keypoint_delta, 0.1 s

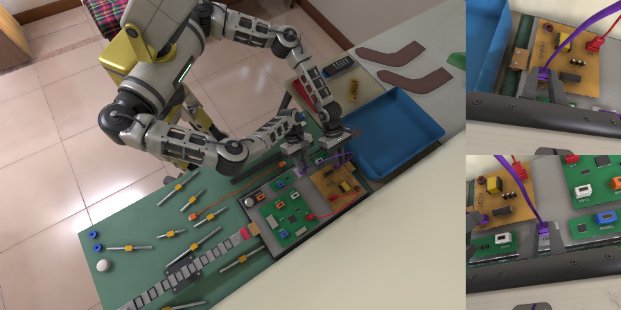R 294 797 266, 38 68 -62, -85 1 -52, 18. L 437 796 291, 38 68 -62, -85 0 -52, 18. Base. Camera 1631, 3 93 36, 100 -3 0

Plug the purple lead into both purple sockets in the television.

R500508497482506494512505513 L501512499510505513480506495 B500500500
